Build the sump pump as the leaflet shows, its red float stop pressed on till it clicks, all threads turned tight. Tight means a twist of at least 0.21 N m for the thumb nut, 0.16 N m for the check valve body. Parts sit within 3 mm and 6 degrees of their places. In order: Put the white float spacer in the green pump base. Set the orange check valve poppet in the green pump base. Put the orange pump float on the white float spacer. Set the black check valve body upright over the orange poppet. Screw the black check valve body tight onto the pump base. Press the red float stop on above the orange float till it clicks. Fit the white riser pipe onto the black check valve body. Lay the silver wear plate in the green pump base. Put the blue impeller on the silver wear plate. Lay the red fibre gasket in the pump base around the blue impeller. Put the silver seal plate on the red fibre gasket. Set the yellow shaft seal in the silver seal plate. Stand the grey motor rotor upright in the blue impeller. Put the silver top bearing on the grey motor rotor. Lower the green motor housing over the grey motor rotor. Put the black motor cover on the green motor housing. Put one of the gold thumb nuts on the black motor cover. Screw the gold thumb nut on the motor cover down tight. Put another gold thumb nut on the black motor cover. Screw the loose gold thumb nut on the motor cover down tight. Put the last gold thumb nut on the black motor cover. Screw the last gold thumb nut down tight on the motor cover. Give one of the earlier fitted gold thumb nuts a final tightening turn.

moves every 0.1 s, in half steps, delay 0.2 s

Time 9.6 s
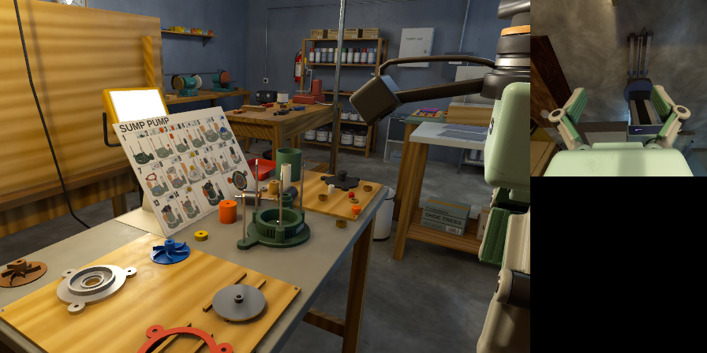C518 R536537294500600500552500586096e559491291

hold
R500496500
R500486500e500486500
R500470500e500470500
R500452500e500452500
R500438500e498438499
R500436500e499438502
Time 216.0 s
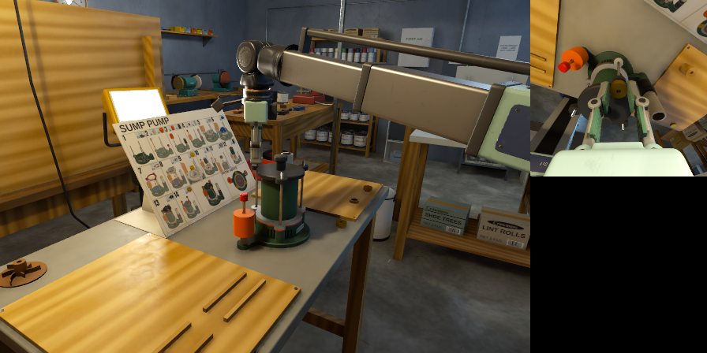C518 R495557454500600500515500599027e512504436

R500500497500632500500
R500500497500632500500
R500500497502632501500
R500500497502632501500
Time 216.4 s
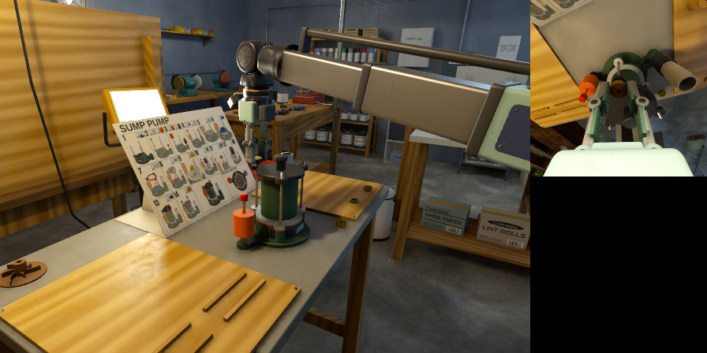C518 R496557454500600500585500552027e512504436

R500500497500630500500
R498500499500630500500
R500500500500632500500
R500498500500632500500
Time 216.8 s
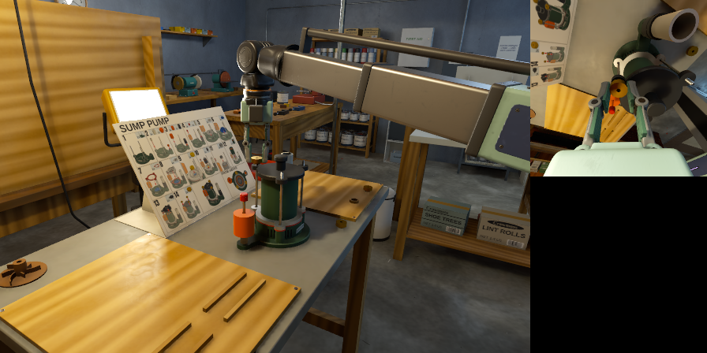C518 R496557453500600501599500487026e513504435

R500498500499632502500
R500498500500632500500
R500498500500632500500
R500498500502632501500
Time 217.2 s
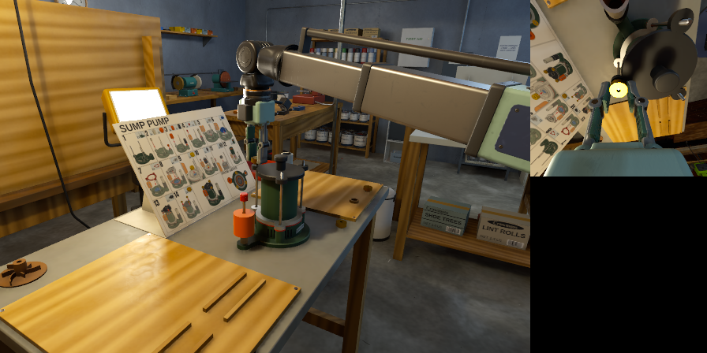C518 R495557453500600500562500421026e512504435

R500498500502632501500
R501498498502632501500
R501498498502624501500
R501498498502588501500
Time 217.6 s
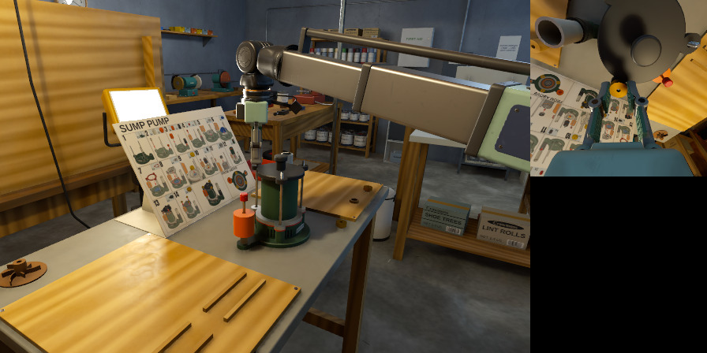C518 R495557454500600500489500401026e512504436

R500498497500548500500
hold
R500498497500504500500
hold
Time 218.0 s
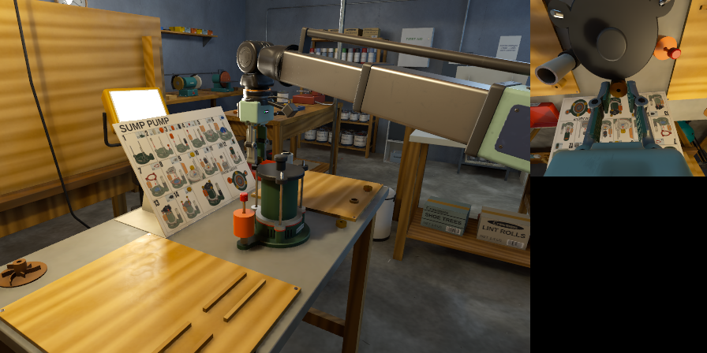C518 R495557454500600500443500418026e513504436

hold
R500498497500500500511
hold
hold
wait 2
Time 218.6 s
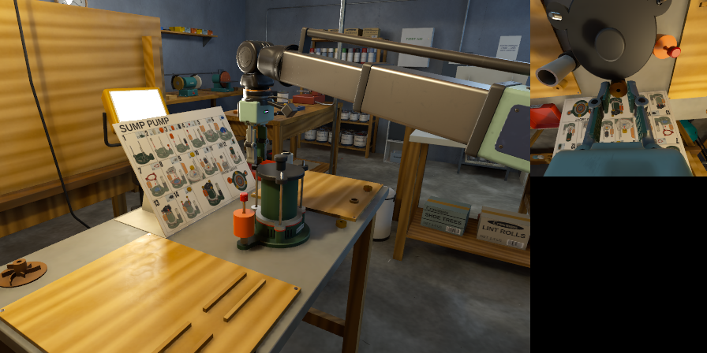C518 R495557453500600500443500418037e512504435

hold
R500500500500474500500
R502500501500430500500
R502500501500390500500
R500500500500368500500
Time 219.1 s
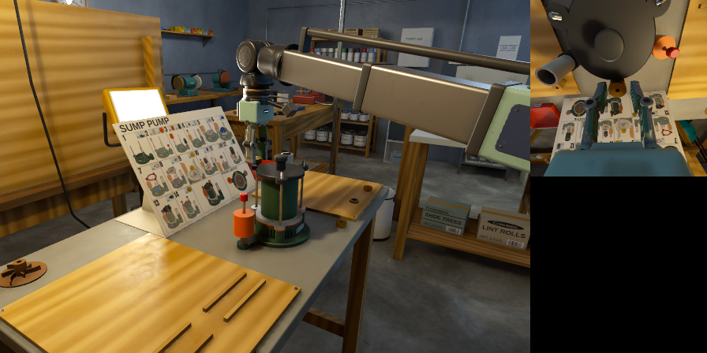C518 R495557453500600500450500414037e512504435

R500500500500360500500
R500500500500358500500
R500500500500358500500
R500500500500358500500
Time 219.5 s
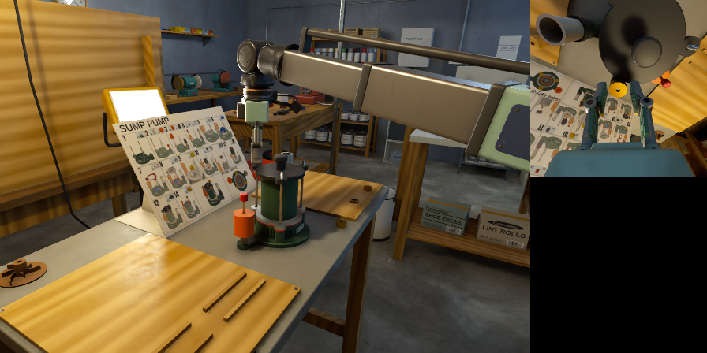C518 R495557453500600500523500403037e513504435

R500500500500358500500
R500500500500358500500
R500500500500358500500
R500500500501358498500
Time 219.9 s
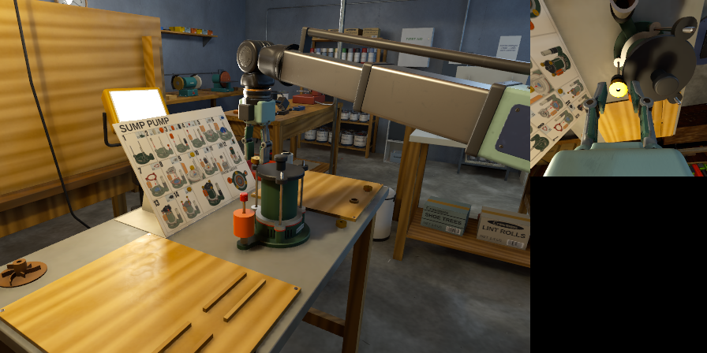C518 R495557453500600500582500443037e513504435

R500500500501358498500
R500500500501358498500
R500500500498360499500
R500500500498360499500
